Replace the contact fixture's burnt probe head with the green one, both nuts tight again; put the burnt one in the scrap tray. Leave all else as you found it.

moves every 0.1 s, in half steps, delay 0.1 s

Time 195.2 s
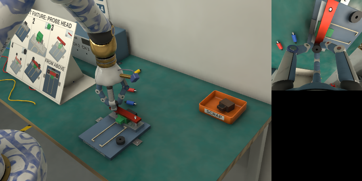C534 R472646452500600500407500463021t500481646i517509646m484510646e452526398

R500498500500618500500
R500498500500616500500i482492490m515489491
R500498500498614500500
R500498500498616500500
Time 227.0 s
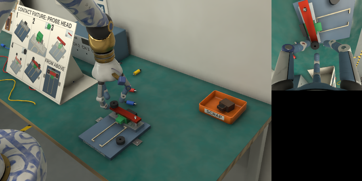C534 R470641451499600499403499474043t500470647i526515647m474515647e448523397

R500500500500392500500
R500500500500412500500
R500500500500438500500
R500500500502462500500
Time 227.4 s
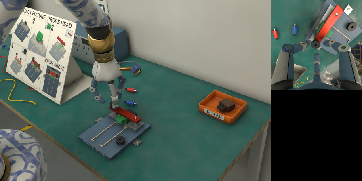C534 R471641451500600498444498417043t500470647i526515647m474515647e453525394

R500500500500480500500
R500498500500492500500
hold
hold
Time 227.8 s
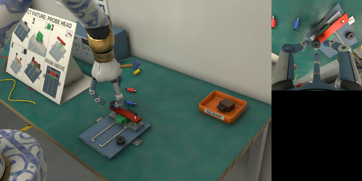C534 R471641451500600498457499410043t500470647i526515647m474515647e454525393

hold
R502508500502500500500
R506514503e517514495
R506516503502502500500e521518494
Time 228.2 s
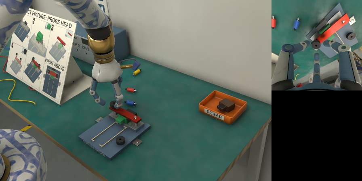C534 R471643452500600499457499410043t500470647i526515647m474515647e455527393

R502514500e517514495
R498510500e508508499
Re502504500
hold
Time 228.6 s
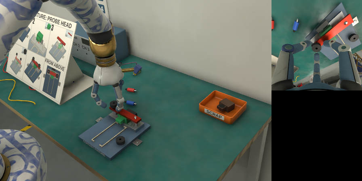C534 R471645452500600500456500410043t500470647i526515647m474515647e457529392

hold
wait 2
Rt500506500i496497500m504497500
R502500500
R502500498500502500500t500506500i496497500m505497500
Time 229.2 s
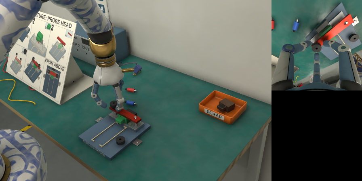C534 R471645452500600500456500410036t500475647i523513647m477513647e457529392

R500500498500504500500t500506500i495498500m505498500
R500500500500508500500t500506500i495498500m505498500
R500500500500514500500t500506500i495498500m505497500
R500500500500532500500t500500499i496497500m505497500
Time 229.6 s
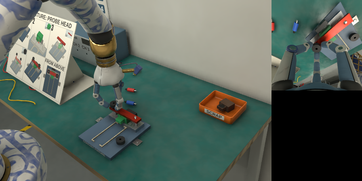C534 R472645452500600500450500413025t500480647i518511647m482511647e457529393

R498500498500554500500i496497500m501499500
R498500498500580500500t500506498i496498498m504497498
R500500500500604500500t500513495i490495494m510493494
R500500502500614502500t500518493i484493491m516488490
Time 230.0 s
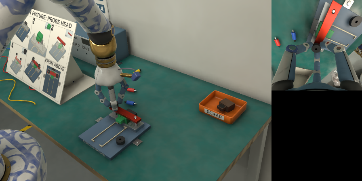C534 R471645452500600500411500454023t500480647i517508646m485512647e453526396

R500498500498616502500t500518492i483493491m516485489
R498498498498616500500i481495491m513484491
R498498500498616500500t500514494i483500493m508482492
R498498502500616500500t500515493i482504493m508477491
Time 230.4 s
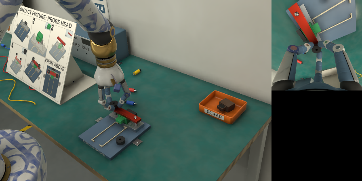C534 R471645451500600500407500537020t500482646i516501644m490518645e447524401

R499498504500618500500t500515493i482507494m506473491
R503498505500618500500i484506495m505472491
R507496505498618498500i486507496
R508498503498620500500
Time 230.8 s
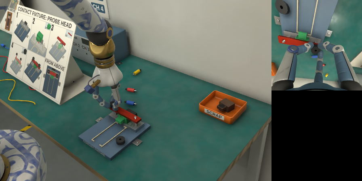C534 R470645452500600500468500595017t500482647i511507644m495517644e440522406

R510498500500618500500t501516492i489501495m500474492
R511496498500618498500t501516492i492497495m497475494
R511496494498618498500i492490494m500485496
R512496492500620498500
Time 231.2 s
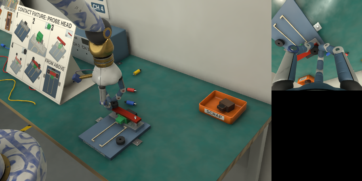C534 R470645453500600500552500585012t500483646i510506643m504513639e434522412

R512496488500618500500
R510498490500618500500t500515494i487496494
R510498490498618500500
R508498487498616500500
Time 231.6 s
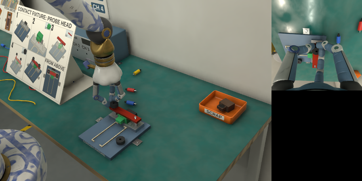C534 R470645453500600500599500515011t500487645i512497642m511510634e428523417

R509498485498618500500t500513494i486502495m490489504
R509498483498618500500
R507496481498620500500t500512494i487505496m491491504
R505496481498620500500t500513494i486507497
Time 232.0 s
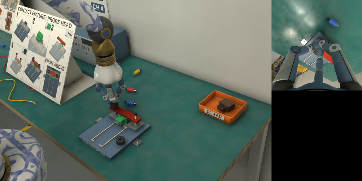C534 R471645455499600501568501427009t500489645i510490640m511503634e423525422

R504498478498618500500i486508497e465512526
R502498478498618500500t500513494m492496504e464514528
R501502484498618500500t500499500i498514506m485500511e469518527
R503504484496618501500i497515507e471520525
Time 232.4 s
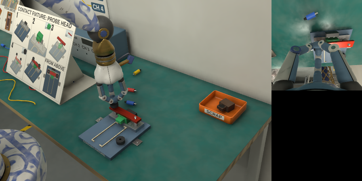C534 R471644453500600501498501400005t500486647i510490640m504500637e415528427

R499506486496616501500i497514506m490503509
R498510489498606502500i496514505m493504507
R496512489498594502500i495513504m495504506
R496514489498580502500t500504498i497514503m493505505
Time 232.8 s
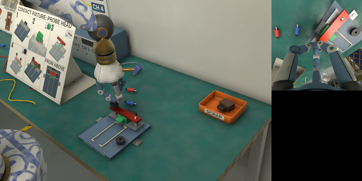C534 R472643453501600502428502431006t500483648i509489643m500497641e410531431

R494514491498566502500t500510496i490510499m500503501
R493514493497540504500t500515493i484507494m506500497
Rt500517491i481505492m509498495
hold
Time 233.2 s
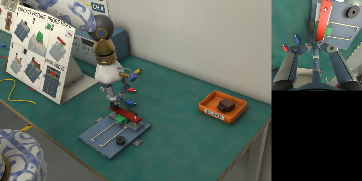C534 R472643452501600501410501457005t500485647i509489642m500497640e408533433

Rt500516492
Rt500515492i483503493m508498496
R491504492t500509495i490507497m501502500
R491496494t500496498i504515502m486511505
R493488495t500487499i516522504m475516506
R493480495t500486500i519524505m476514505
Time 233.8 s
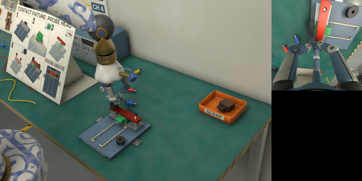C534 R472643452500600501410501457007t500483646i510494642m495503643e407533433

R498474498i514516503m484509503
R500472498498494500500i506507501m493504501
R502474488500468500500
R502480478500436502500
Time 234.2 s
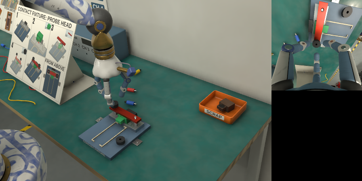C534 R471637451500600500412500453042t500471646i526515646m475514647e406529430

R505492470500412502500
R506502467500398500500
R506506465500394500500
R506508465500392500500
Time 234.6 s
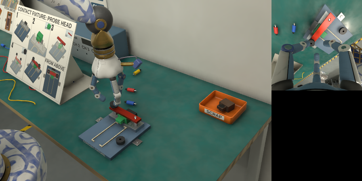C534 R472636445500600500460500408043t500470646i526515646m474514647e413523422

R506510465500392500500
R504510464500392500500
R504510464500392500500
R506512465500392500500
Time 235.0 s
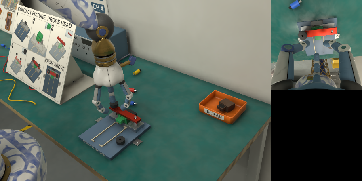C534 R473638437500600500538500407043t500470646i526515646m474514647e420518415

R506512465500392502500
R506512465500394502500
R506514465500394500500
R506516465500394500500
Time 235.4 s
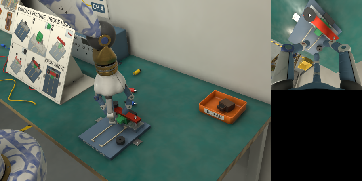C534 R475641430500600499593500463043t500470646i526515646m474514647e427516407

R506518467500396500500
R506518468502400500500
R503520472500414502500
R504520478500432500500
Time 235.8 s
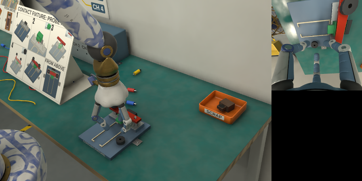C534 R476645422500600500590500543043t500470646i526515646m474514647e434516401

R502520486500454500500
R501516492500476500500
R501510496500490500500
hold
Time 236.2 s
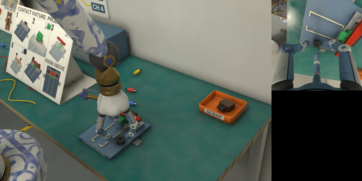C534 R476649420501600500578500562043t500470646i526515646m474514647e438517400

hold
hold
R500506500t500502499i498499499m503499499
R500514500t500506498i492496497m509495497
